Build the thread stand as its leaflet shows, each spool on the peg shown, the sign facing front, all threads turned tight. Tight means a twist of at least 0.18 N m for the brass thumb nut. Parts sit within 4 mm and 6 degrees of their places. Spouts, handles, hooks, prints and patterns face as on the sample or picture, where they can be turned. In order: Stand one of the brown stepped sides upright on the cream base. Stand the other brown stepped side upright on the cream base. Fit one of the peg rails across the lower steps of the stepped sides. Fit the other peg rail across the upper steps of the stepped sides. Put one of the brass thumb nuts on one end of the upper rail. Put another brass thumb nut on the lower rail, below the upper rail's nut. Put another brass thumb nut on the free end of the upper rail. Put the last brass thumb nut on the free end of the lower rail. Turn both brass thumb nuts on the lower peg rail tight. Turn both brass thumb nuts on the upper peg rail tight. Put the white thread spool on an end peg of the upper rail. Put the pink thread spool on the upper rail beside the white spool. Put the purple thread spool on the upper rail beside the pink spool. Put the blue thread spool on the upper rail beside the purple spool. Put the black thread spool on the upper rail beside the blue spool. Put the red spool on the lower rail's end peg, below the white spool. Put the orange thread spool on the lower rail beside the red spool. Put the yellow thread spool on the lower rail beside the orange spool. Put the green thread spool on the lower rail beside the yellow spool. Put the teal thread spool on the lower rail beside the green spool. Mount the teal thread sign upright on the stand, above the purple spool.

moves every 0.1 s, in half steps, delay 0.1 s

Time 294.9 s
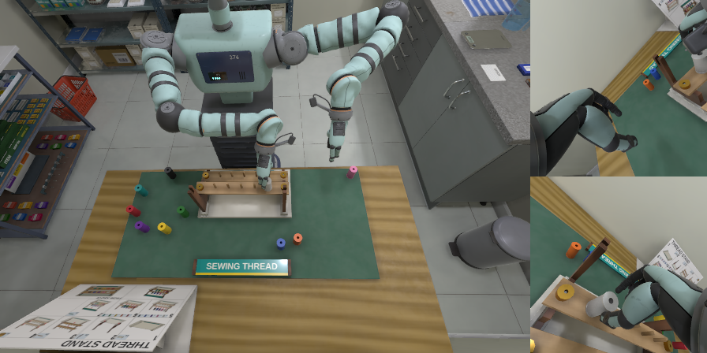C561 R490680346500600500474500403024t513514604i513565605m505536561e421631376 L543661360500600500501500600028t513489605i513432605m505463562e586604443

R424448504500494500500 L555560525
R404464501500494500500e406486485 L557566525
R392476500501494501500e396496492 L560570525
R391484502501494501500e392500500 L562572524
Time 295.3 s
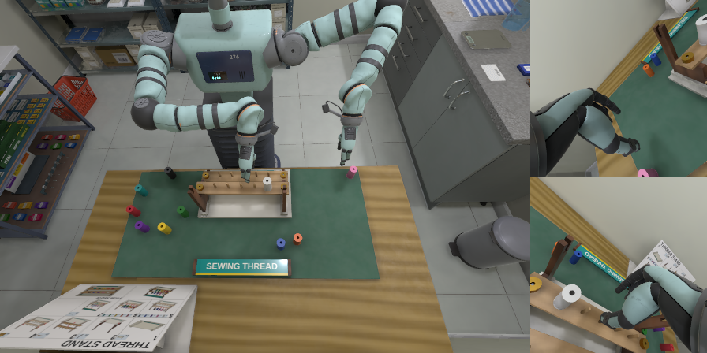C561 R474670347500600499478499402025t513513604i513565605m505536562e404625372 L555674365500600500501500600034t513493605i513429605m505463562e584597448

R392488503501492501500 L560572525
R392488503501492501500 L560570525
R392488503501492501500 L553564524499498499500
R391486502501492501500e393514536 L541556519
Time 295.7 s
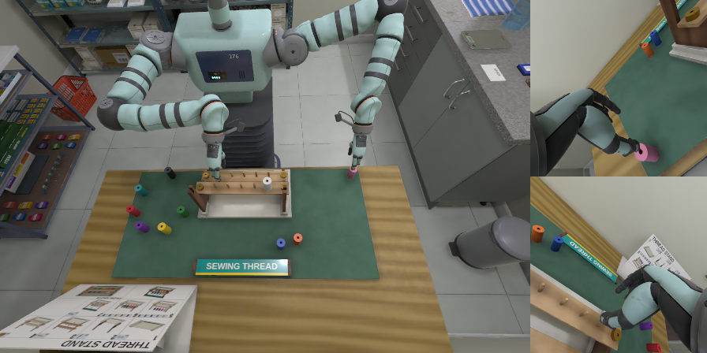C561 R451667347500600499484499401025t513513604i513565605m505536562e379625374 L569691370500600500501500600035t513493605i513429605m505463562e585600447

R391486502501494501500e396516544 L525542512
R391488502501494501500 L513530507
R391488502501492501500 L504514504
R391488502500492500500
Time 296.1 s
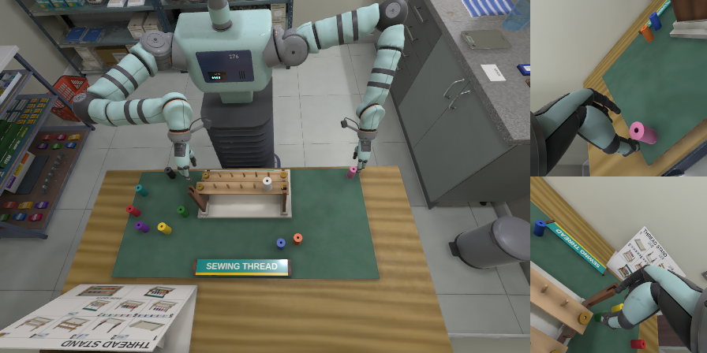C561 R428664347500600500489500401025t513513604i513565605m505536562e356627384 L576702372500600500501500600035t513493605i513429605m505463562e587605446

R392488503500494500500
R394488505500494500500
R401488503501494501500
R414488502501494501500e450492572
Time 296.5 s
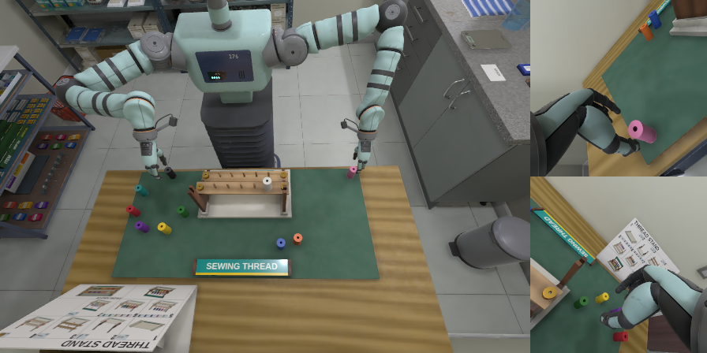C561 R404662347501600500495500400025t513513604i513565605m505536562e337627402 L576702372500600500500500600035t513493605i513429605m505463562e587606446

R432490501500494500500 L499498501
R449492502
R470494501
hold
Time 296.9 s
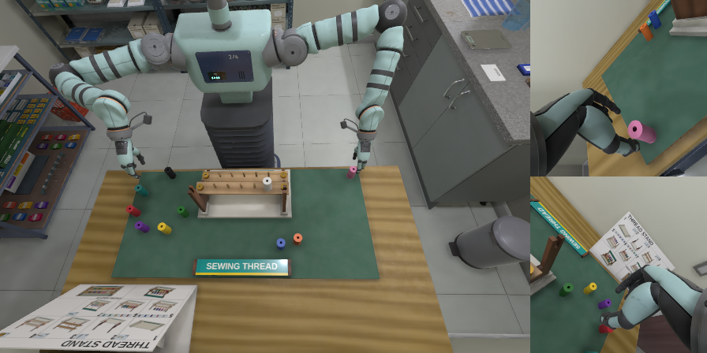C561 R388660347501600500499500400025t513513604i513565605m505536562e328624416 L576702372500600500500500600035t513493605i513429605m505463562e587606446

hold
hold
R500498503
hold
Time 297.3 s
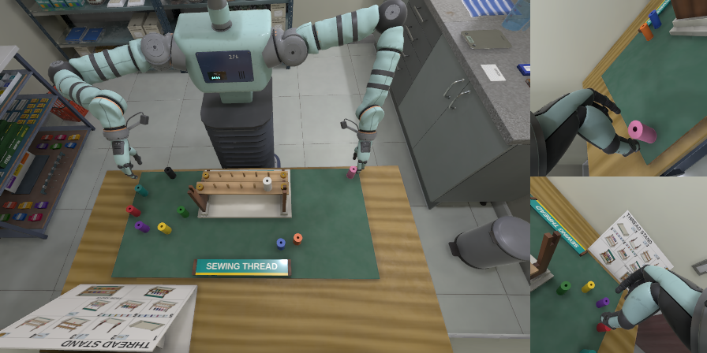C561 R387660347501600500499500400025t513513604i513565605m505536562e328624416 L576702372500600500500500600035t513493605i513429605m505463562e587606446

R500500503
hold
R500498503
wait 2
L499518501t500497500i500503500
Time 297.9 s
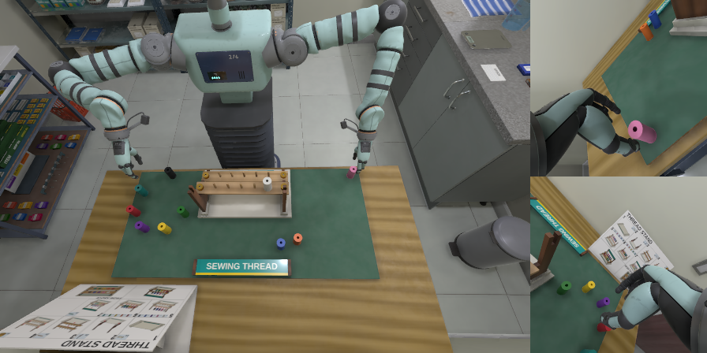C561 R387660347501600500499500400025t513513604i513565605m505536562e328624416 L576702372500600500500500600035t513493605i513429605m505463562e587606446

L499536501t500492500i500508500
L497540503t500488500i500512500
L499534501t500488500i500512500
L499522501t500490500i500510500
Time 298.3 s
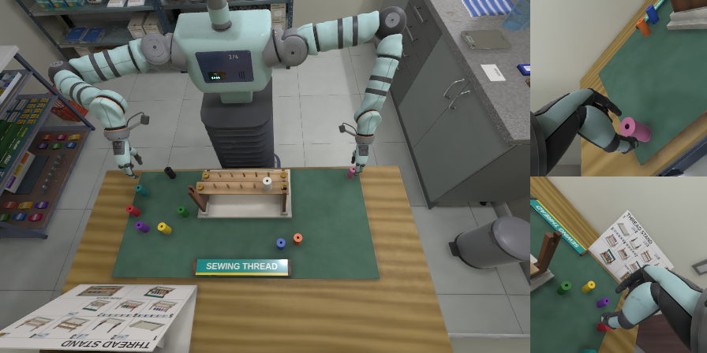C561 R387660347501600500499500400025t513513604i513565605m505536562e328624416 L576709372500600500500500600025t513487605i513435605m505463562e589612444

L500510503t500497500i500505500
L498502504t500501500i500501500
Lt500494498i501507498
L499498501t501486496i502514496m500500497
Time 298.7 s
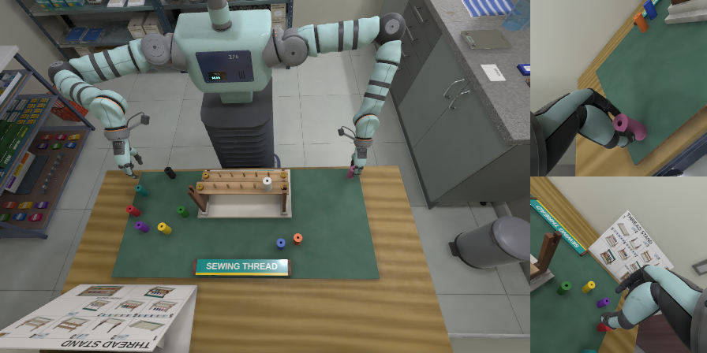C561 R387660347501600500499500400025t513513604i513565605m505536562e328624416 L576713372500600500500500600016t513481605i513442606m505463562e589615444

Lt501481494i502518494
hold
Lt502482495i503518494m500500497
L499494501
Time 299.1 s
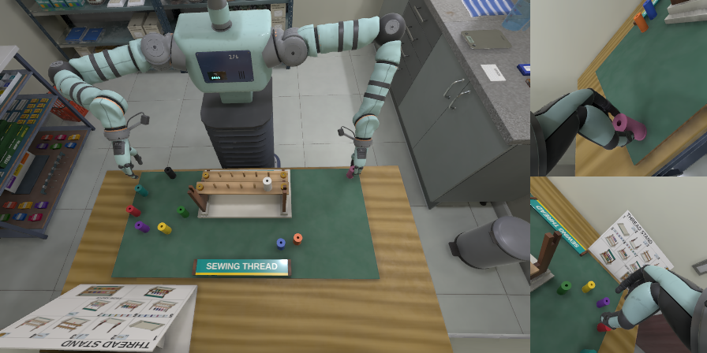C561 R387660347501600500499500400025t513513604i513565605m505536562e328624416 L576713372500600500500500600013t513479604i512444605m506463559e589615444

L489480500m500500497
L476464495500502500500
L456452486m500500498
L440444480500504500500
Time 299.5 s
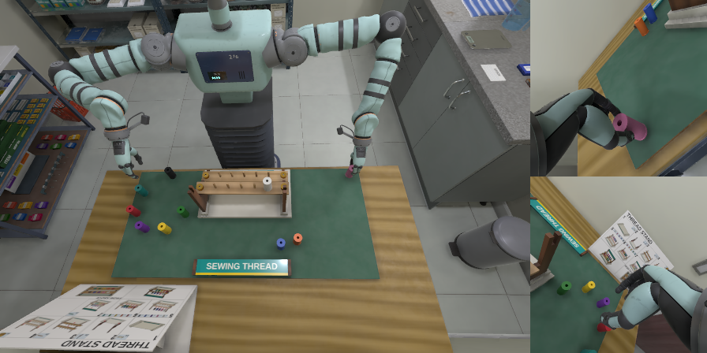C561 R387660347500600500499500400025t513513604i513565605m505536562e328624416 L574709372500600500501500600013t513479604i514444605m506463556e589613444

L427440476m500500498
L420438471499504501500
L419440470500506503500
L417440468501506501500m500499498
